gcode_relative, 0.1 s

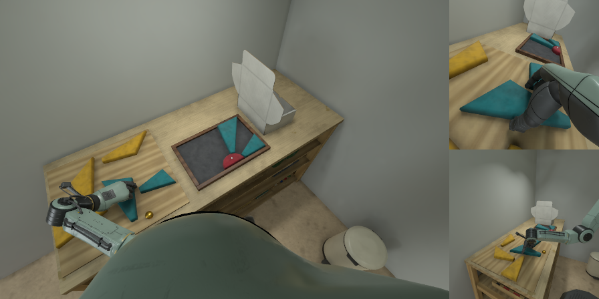R 548 326 42, 32 10 -94, 31 -95 0, 63, tips 20 0 149, 20 112 150, 8 52 90, -14 49 80. Base. Camera 100 -19 857, 56 -15 -82, -27 -96 0

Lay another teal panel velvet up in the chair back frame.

G91 G1 X0.3 Y0.9 Z-2.0 A0.0 B0.0 C0.0 S57.8
M100 (thumb) -0.6 3.8 -0.1
M100 (index) 0.0 -4.0 0.0
